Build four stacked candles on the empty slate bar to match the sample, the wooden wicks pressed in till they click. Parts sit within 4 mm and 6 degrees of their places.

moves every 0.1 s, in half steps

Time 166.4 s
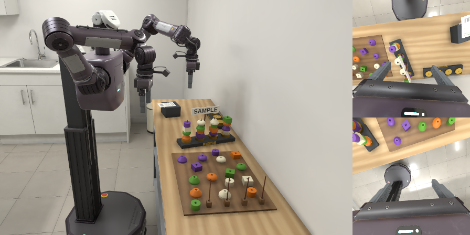C523 R470600513500600500492500400110e398526486 L522598600500600500508500600110e464524652

R497498502 L497498504
L497500504
L497502502500504500500
R499498503 L495502503498510501500
L493504504498514501500
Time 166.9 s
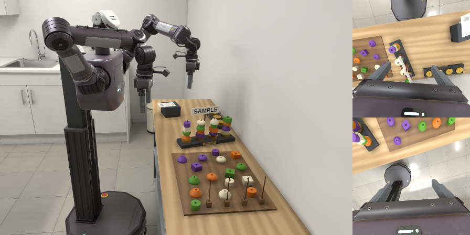C523 R470600513500600500492500400110e398526486 L521598600500600500512500599110e464524652

L493506504497520499500e508508510
L490508503497528499500e512512514
L489510504497534499500e511510515
L489512504496538500500e510510517
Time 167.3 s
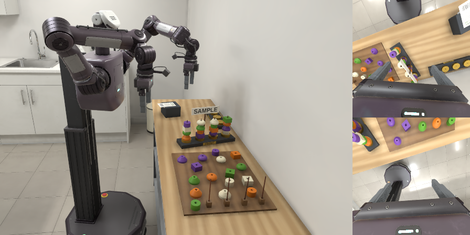C523 R470600513500600500492500400110e398526487 L520600600499600498532502595110e466526656

L487514505496542500500e511514519
L485514506495548498500e511514524
L485512506494554497500e510516526
L484512504494558497500e511518528
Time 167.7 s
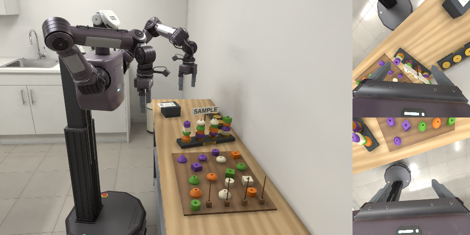C523 R470600513500600500492500400110e398526487 L517604601499600495564505577110e467529662

L482514505493560495500e511520528
L484512504493564492500e509520532
L482512505492568490500e510524534
L483508507491570489500e509524536
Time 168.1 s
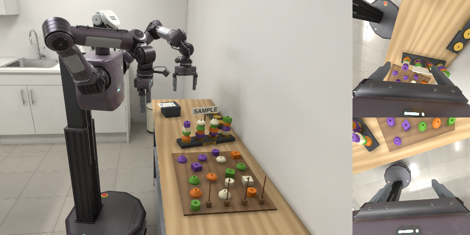C523 R470600513500600500492500400110e398526487 L514607601500599489593504537110e469533670

L483508507493572488500e507526537
L485506506493574483500e504528537
L485506506494574481500e501530538
L486502508496574480500e499530539
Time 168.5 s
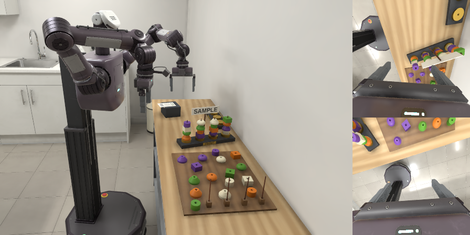C523 R470600513500600500492500400110e398526487 L511608602505598483598492482110e470539679

L487500510496574477500e499530539
L490500510495574475500e497532540
L491500512499572473500e495530540
L491498512500570470500e491530537
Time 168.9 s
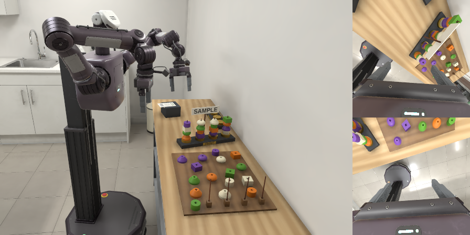C523 R470600513500600500492500400110e398526486 L509609604512596476570475433110e469546688

L492494511501568469500e489530538
L493494513503564469500e489530534
L494492515505562468500e488528532
L495494516507558467500e485526531
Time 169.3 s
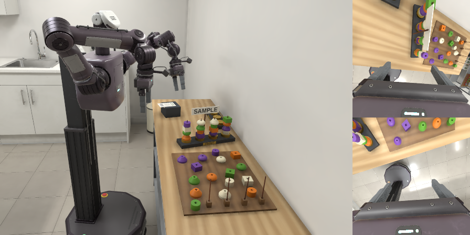C523 R470600513500600500492500400110e398526487 L508607607521593470522465409110e466552696

L495492516508554466500e484526529
L497492515509550467500e485526527
L497492515510546469500e486524524
L497492515511542471500e487522521
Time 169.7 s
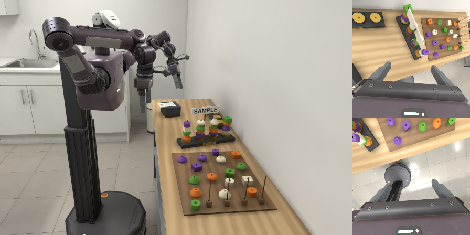C523 R470600513500600500492500400110e398526487 L508606610531589466477472407110e462558702

L497492515512538473500e486518519
L499494514511534475500e486516517
L498494513511528478500e488516516
L498494513509524479500e488514511
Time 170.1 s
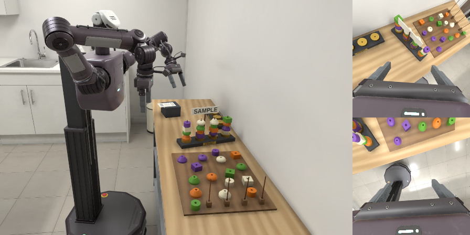C523 R470600513500600500492500400110e398526487 L508605613539585464449487415110e459561706

L497494511509520483500e491512512
L498494508508516486500
L498496505506512490500
L497498504503508494500
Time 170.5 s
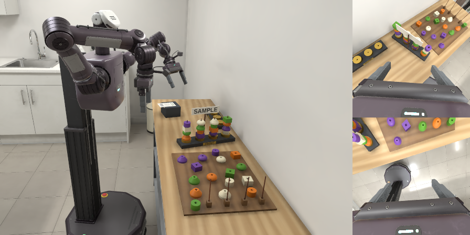C523 R470600513500600500492500400110e398525486 L508604615543582463438498422110e457563708

L497498504503504496500
L498498501501502497500
hold
hold
hold
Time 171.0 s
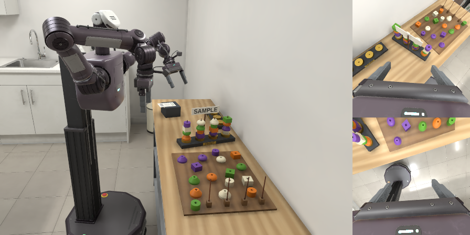C523 R470600513500600500492500400110e398525486 L508604615544582463436500423110e456564709

hold
L497498502
hold
L496498500
hold
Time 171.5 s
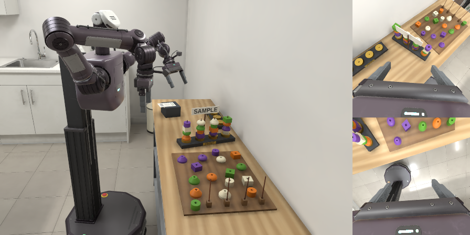C523 R470600513500600500492500400110e398525486 L508604616544582463436500423110e456564709

hold
hold
B502497496
B506491486
B511482473
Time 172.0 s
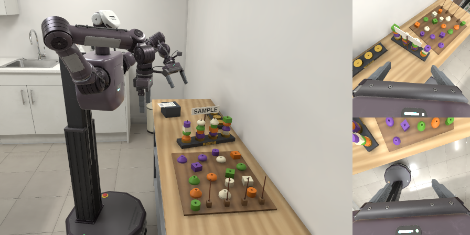C523 R469599511500600500490500401110e397525485 L509603613544582462435500424110e459564706

B515473460
B519464448
B523458439
B525453432
